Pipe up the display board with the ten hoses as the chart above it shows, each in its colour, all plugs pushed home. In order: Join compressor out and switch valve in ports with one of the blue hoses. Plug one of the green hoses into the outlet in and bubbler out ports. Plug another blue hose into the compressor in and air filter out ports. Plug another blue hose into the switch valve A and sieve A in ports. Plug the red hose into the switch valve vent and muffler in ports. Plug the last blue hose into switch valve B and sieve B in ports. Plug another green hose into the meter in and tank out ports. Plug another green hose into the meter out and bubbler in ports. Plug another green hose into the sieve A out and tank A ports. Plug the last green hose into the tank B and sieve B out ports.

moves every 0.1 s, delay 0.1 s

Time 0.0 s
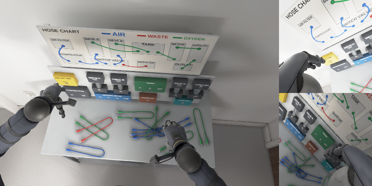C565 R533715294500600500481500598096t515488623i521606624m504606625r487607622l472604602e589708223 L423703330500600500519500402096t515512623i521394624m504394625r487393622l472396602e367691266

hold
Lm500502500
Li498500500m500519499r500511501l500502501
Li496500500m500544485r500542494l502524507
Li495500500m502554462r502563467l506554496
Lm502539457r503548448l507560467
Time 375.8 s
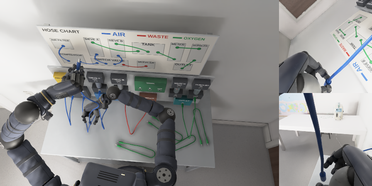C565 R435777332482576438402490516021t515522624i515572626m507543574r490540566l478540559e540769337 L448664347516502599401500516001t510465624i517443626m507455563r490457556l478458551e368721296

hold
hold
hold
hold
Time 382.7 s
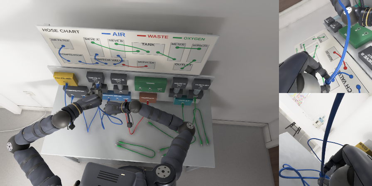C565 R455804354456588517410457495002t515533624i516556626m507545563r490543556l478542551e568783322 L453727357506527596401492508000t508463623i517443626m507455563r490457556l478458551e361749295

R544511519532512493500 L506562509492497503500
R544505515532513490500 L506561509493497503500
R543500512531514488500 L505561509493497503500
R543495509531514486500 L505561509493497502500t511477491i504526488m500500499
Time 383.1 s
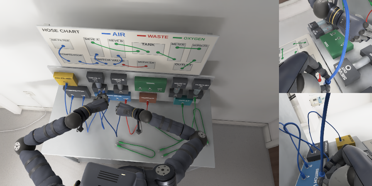C565 R477807364476570567404472494002t517533624i516556626m507545563r490543556l478542551e586785307 L455758361499538592401488504000t508463623i517443626m507455563r490457556l478458551e363764295

R542492506531514484500 L505562510493497502500t510485495i502518493
R538491505529512484500 L505563510492497503500t510486496i502517494
R533492504524510486500 L506563509492497503500t507484495e511524499
R525494503518507490500 L506563510493497503500t504482494i503518493e511524498
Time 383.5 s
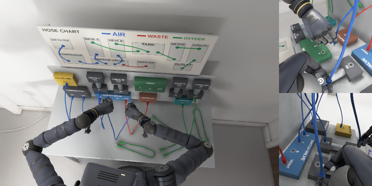C565 R494802367501538592400494504002t517533624i516556626m507545563r490543556l478542551e592789295 L457785365493549587401485501002t515465624i516442626m507455562r490457556l478458551e368776294

R516496502512504493500 L505563510493496502500t502479492i504522491e513525498
R508498501506502496500 L505563510493496502500t501476490i504525489m500500501
Rt502529487 L505562510493497502500t501473489i504528487
L505556509493497502500t502471487i505530485
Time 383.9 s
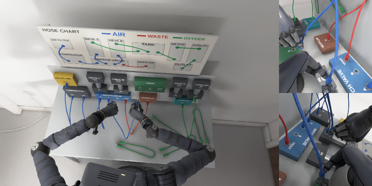C565 R499801368506527596400500507002t517534624i516556626m507545563r490543556l478542551e594789292 L459810369488556582402482498001t514465624i517442627m507455563r490457556l478458551e372784293

L504548507494497502500t504469486i505533483
L503535505496498501500t507469486
L502522503498499501500
L501511501t510471487i505529485
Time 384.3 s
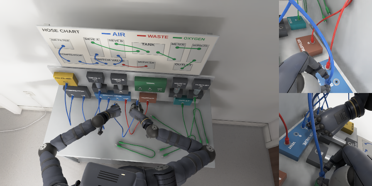C565 R499801368507528596400500507002t516534624i516556626m507545563r490543556l478542551e593789292 L461828372483562577402479496000t509464623i517443626m507455563r490457556l478458551e378791293

L500503500499500500500t509479492i503522491m500500499
Lt508485495i502516494
hold
L500500500501500500500
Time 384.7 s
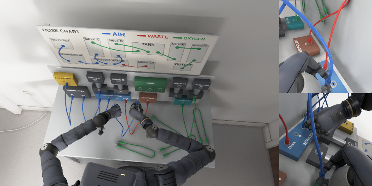C565 R499801368507528596400500507002t516534624i516556626m507545563r490543556l478542551e593789292 L461830372483563576402479496001t512465624i516442626m507455562r490457556l478458551e380792293

Lt504484495
hold
hold
hold
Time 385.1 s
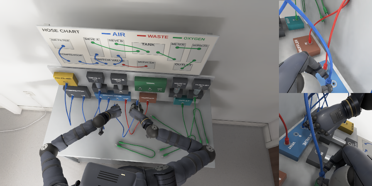C565 R499801368507528596400500507002t516534624i516556626m507545563r490543556l478542551e593789292 L461830372483562576402479495002t513465624i516442626m507455562r490457556l478458551e380793293

Lt502483495
R500500500
hold
hold
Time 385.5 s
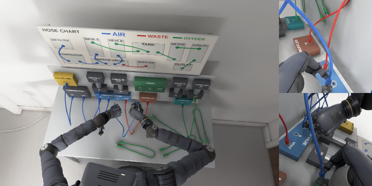C565 R499801368507528596400500507002t516534624i516556626m507545563r490543556l478542551e593789292 L461830372483562576402479495002t513465624i516442627m507455562r490457556l478458551e380793293

hold
Rt501528488i506470484
Lt502484494
hold
hold
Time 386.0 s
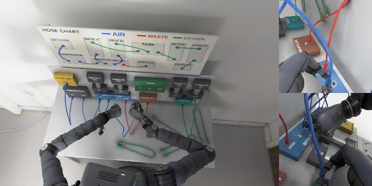C565 R499801368507528596400500507002t515534624i516556626m507545563r490543556l478542551e593789292 L461830372483562576402479495001t512465624i516442627m507455562r490457556l478458551e380793293

hold
hold
hold
hold
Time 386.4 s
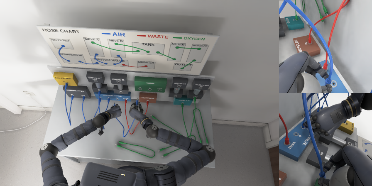C565 R499801368507528596400500507002t514534624i516556626m507545563r490543556l478542551e593789292 L461830372483562576402479495001t512465624i516442626m507455562r490457556l478458551e380793293

Rt505528488
Lt501484495
hold
hold
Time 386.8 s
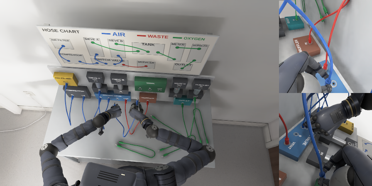C565 R499801368507528596400500507002t514534624i516556626m507545563r490543556l478542551e593789292 L461830372483562576402479495001t511465624i516442626m507455562r490457556l478458551e380793293

hold
hold
hold
hold
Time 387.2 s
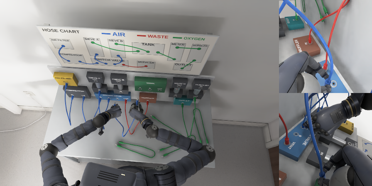C565 R499801368507528596400500507002t515534624i516556626m507545563r490543556l478542551e593789292 L461830372483562576402479495001t510465624i516443626m507455562r490457556l478458551e380793293

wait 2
L500504503
L502509506
L503516509499501500500
L505519511
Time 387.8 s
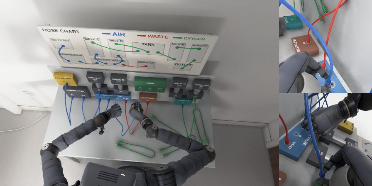C565 R499801368507528596400500507002t515534624i516556626m507545563r490543556l478542551e593789292 L462834375484563576402479496001t510465624i516443626m507455562r490457556l478458551e381793294

L504516513
L503512512t504483494i503519492m500500501
L501506510t504484495i502517494
L501503507
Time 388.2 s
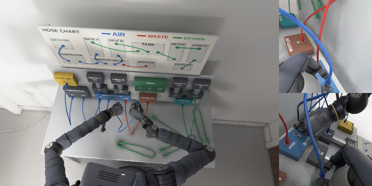C565 R499801368507528596400500507002t515534624i516556626m507545563r490543556l478542551e593789292 L463840380484563576402479496001t510465624i516443626m507455563r490457556l478458551e385794296

L500500505i503517494
L500500504
L500500503
hold
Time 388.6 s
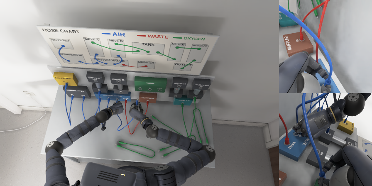C565 R499801368507528596400500507002t515534624i516556626m507545563r490543556l478542551e593789292 L463840382484563576402479496001t510465624i516443626m507455563r490457556l478458551e386794297

hold
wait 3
Rt505528487 L499500499
hold
hold
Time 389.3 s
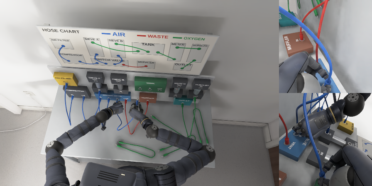C565 R499801368507528596400500507002t515534624i516556626m507545563r490543556l478542551e593789292 L463840382484563576402479496001t510465624i516443626m507455563r490457556l478458551e386794297

hold
hold
hold
hold
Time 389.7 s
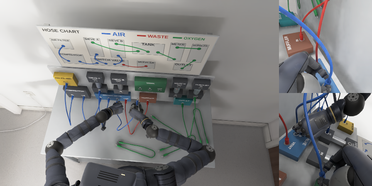C565 R499801368507528596400500507002t516534623i516556626m507545563r490543556l478542551e593789292 L463840382484563576402479496001t510465624i516443626m507455563r490457556l478458551e386794297

hold
hold
hold
hold
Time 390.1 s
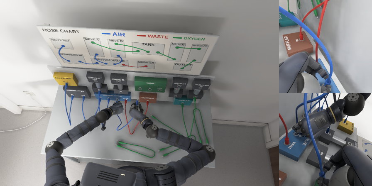C565 R499801368507528596400500507002t516534623i516556626m507545563r490543556l478542551e593789292 L463840382484563576402479496001t510465624i516443626m507455563r490457556l478458551e386794297

hold
hold
hold
hold
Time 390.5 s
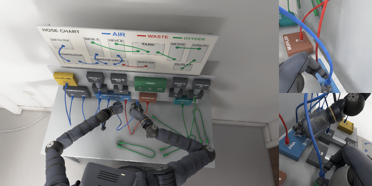C565 R499801368507528596400500507002t516534623i516556626m507545563r490543556l478542551e593789292 L463840382484563576402479496001t510465624i516443626m507455563r490457556l478458551e386794297

hold
hold
hold
hold
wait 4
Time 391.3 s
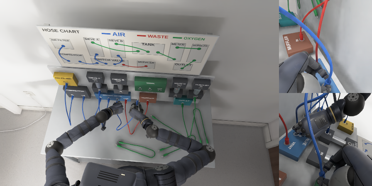C565 R499801368507528596400500507002t516534623i516556626m507545563r490543556l478542551e593789292 L463840382484563576402479496001t510465624i516443626m507455563r490457556l478458551e386794297

hold
hold
Lt505484495
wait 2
Rt502528488
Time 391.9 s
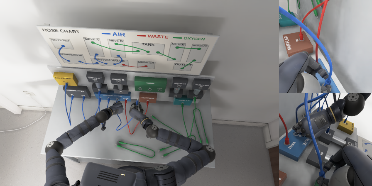C565 R499801368507528596400500507002t517534623i516556626m507545563r490543556l478542551e593789292 L463840382484563576402479496001t510465624i516443626m507455563r490457556l478458551e386794297

hold
hold
hold
hold
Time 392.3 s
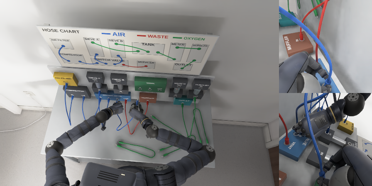C565 R499801368507528596400500507002t516534624i516556626m507545563r490543556l478542551e593789292 L463840382484563576402479496001t511465624i516443626m507455563r490457556l478458551e386794297

L501500501
L502500502
hold
hold
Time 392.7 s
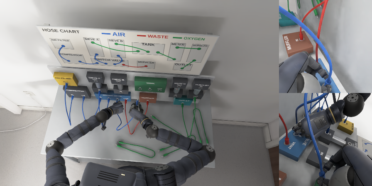C565 R499801368507528596400500507002t516534624i516556626m507545563r490543556l478542551e593789292 L463840382484563576402479496001t511465624i516443627m507455563r490457556l478458551e387793297

L500499501
L500499502
L500500503
L501500504
hold
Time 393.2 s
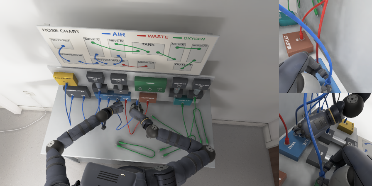C565 R499801368507528596400500507002t516534624i516556626m507545563r490543556l478542551e593789292 L463840383484563576402479496001t511465624i516443627m507455563r490457556l478458551e388793298

hold
L499500500
hold
hold
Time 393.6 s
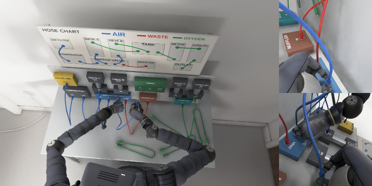C565 R499801368507528596400500507002t516534624i516556626m507545563r490543556l478542551e593789292 L464840384484563576402479496001t511465624i516443627m507455563r490457556l478458551e388793298

hold
hold
hold
hold
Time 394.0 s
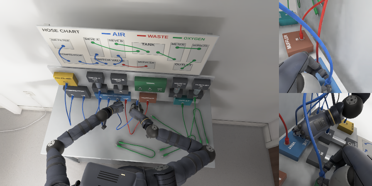C565 R499801368507528596400500507002t516534624i516556626m507545563r490543556l478542551e593789292 L463840384484563576402479497001t511465624i516443627m507455563r490457556l478458551e388793298

hold
hold
hold
hold
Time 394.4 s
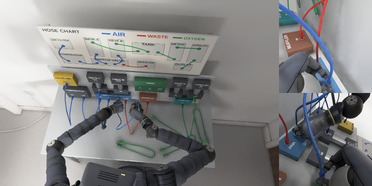C565 R499801368507528596400500507002t516534624i516556626m507545563r490543556l478542551e593789292 L463840384484563576402479497001t511465624i516443627m507455563r490457556l478458551e388793298

hold
hold
hold
Rt502527488i506469483
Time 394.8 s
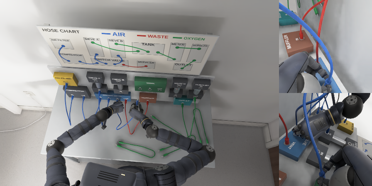C565 R499801368507528596400500507002t516534624i516556626m507545563r490543556l478542551e593789292 L463840384484563576402479497001t511465624i516443627m507455563r490457556l478458551e388793298

hold
hold
hold
L499500500500501500500t503484495
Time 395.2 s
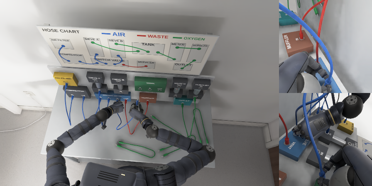C565 R499801368507528596400500507002t515534623i516556626m507545563r490543556l478542551e593789292 L463840384484563576402479497001t511465624i516443627m507455563r490457556l478458551e388793298

L499499500500502500500
L499499504
L499500507
L499500508t503483494i503519492
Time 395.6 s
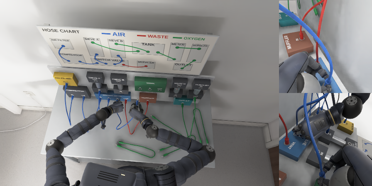C565 R499801368507528596400500507002t515534623i516556626m507545563r490543556l478542551e593789292 L463840384485563576402479498001t511465624i516443626m507455563r490457556l478458551e388792299

L499500509t503479493i503522491
L498500511t504476491i504524489
L498500512501501500500t504473489i502525488
L498501511t506472488i498526487
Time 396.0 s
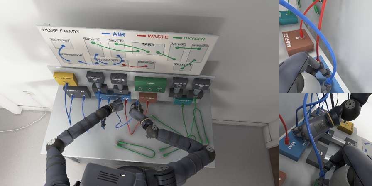C565 R499800368507527596400500507002t515534623i516556626m507545563r490543556l478542551e593789292 L463840386486563576402479499000t509464624i520444626m507455563r490457556l478458551e388791300

L499500513501500501500t510470487i503531483
Lt510470487
hold
L499499507
